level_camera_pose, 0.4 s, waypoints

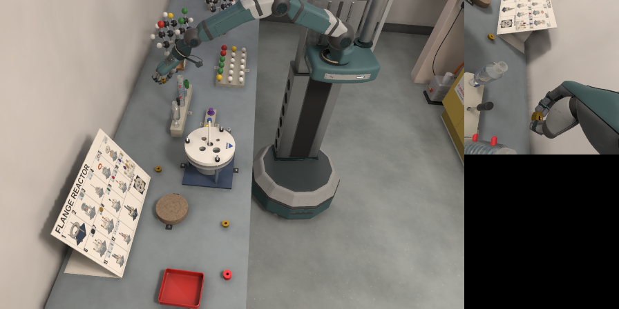R -242 960 1275, -23 93 30, -79 0 -61, 18, tips 15 30 125, 21 63 125, 4 65 126. Base. Camera 1173, 4 74 67, 100 -5 0
R440740569477593530421500439018t500500500i500500500m500500500 B500500500

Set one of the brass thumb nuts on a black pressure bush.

R446738544473593527429500429003t500510497i500495499m500495498
